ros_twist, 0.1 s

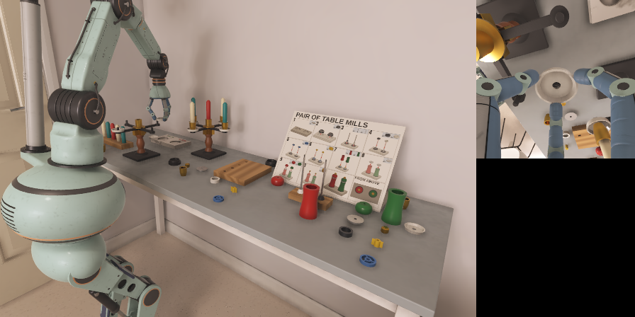R 420 190 193, 0 -2 -100, 70 -71 1, 49, tips 0 -31 147, 29 17 146, -28 17 146. Base. Camera -415 -940 475, 74 58 -33, 63 -78 3

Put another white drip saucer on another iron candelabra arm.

twist: {linear: {x: 0.039, y: 0.107, z: -0.006}, angular: {x: 0.00, y: 0.00, z: 0.00}}
gripper: {position: 0.034}
thumb: {thumb_x: 0.000, thumb_y: 0.000, thumb_z: 0.000}
index: {index_x: 0.000, index_y: 0.000, index_z: 0.000}
middle: {middle_x: 0.000, middle_y: 0.000, middle_z: 0.000}
cmd_vel: {linear: {x: 0.000, y: 0.000}, angular: {z: 0.00}}
